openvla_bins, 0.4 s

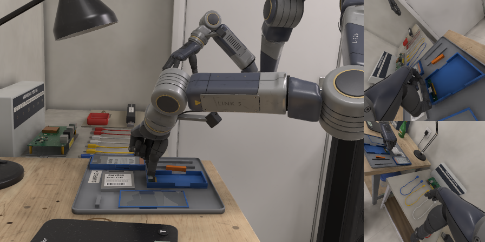R 3 -138 1264, -5 98 21, -83 7 -55, 96, tips 15 -12 123, 21 106 124, 4 106 125, -13 107 122, -28 104 102. L -77 115 825, -26 94 21, 18 26 -95, 10, tips 18 -29 107, 18 -64 108, 6 -45 67, -10 -41 60, -22 -41 53. Base. Camera 1224, 6 -97 -22

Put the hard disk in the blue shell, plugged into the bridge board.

128 128 128 128 128 128 255 128 128 128 128 128 128 128 128 128 128 128 128 128 128 128 128 118 126 128 128 128 25 128 128 128 128 128 128 128 129 131 128 128 129 128 128 130 128 128 128
